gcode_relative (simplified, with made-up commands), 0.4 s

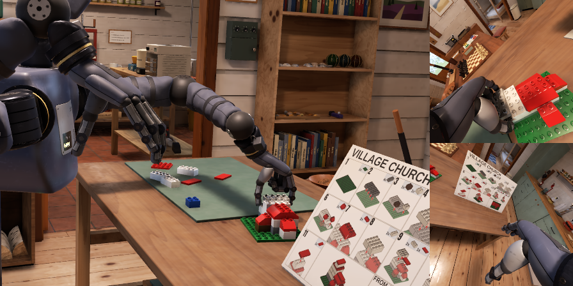R 331 -500 1109, 0 0 -100, 100 0 0, 96, tips 15 -12 123, 21 106 124, 4 106 125, -13 107 122, -28 104 102. L 630 139 859, -1 -1 -100, -96 -27 1, 48, tips 15 -3 124, 15 -90 125, 6 -44 74, -10 -40 65, -21 -39 58. Base. Camera 485 -1348 1295, -1 98 -19, 100 2 5

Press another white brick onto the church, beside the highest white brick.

T2 G91 G1 X0.1 Y0.1 Z6.8 A0.0 B0.0 C0.0 S47.8
T2 M100 (ring) 0.1 0.5 1.2
T2 M100 (little) -0.2 -0.1 1.0
